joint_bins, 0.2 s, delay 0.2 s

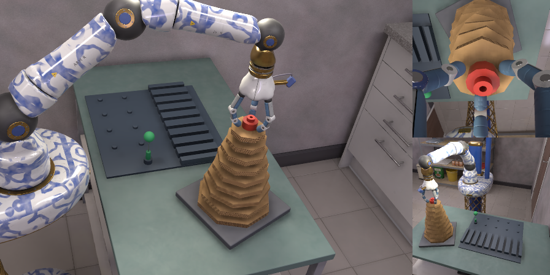R joints -8 47 -36 59 26 81 105, 634 -88 322, 1 0 -100, -59 -80 -1, 48, tips 0 -30 146, 28 17 147, -28 15 147. Torso joints 580. Base. Camera 43 -947 1091, 37 68 -63, 91 -39 11

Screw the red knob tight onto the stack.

135 124 144 130 115 124 51 76 128 131 129 124 126 128 132 126 128 128 128 128 128
